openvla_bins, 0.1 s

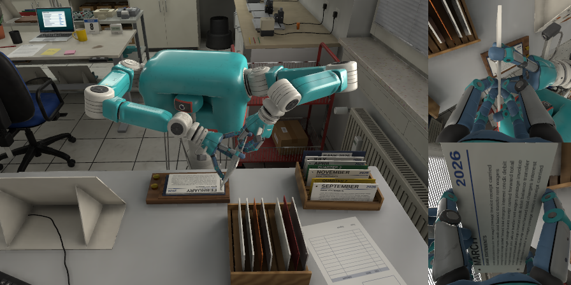R 78 48 1027, 87 49 6, -10 7 99, 126, tips 0 -82 118, 82 0 117, 0 81 118, -83 0 116. L 91 10 995, -46 64 61, -79 3 -62, 5, tips 0 8 123, 9 0 122, 0 -10 123, -8 0 123. Base. Camera 1583, -2 -82 -57

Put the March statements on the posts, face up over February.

128 128 128 128 128 128 255 128 128 128 128 128 128 128 128 128 128 128 128 128 127 128 128 128 128 9 128 130 129 131 128 129 128 125 129 126 128 129 128 128 128
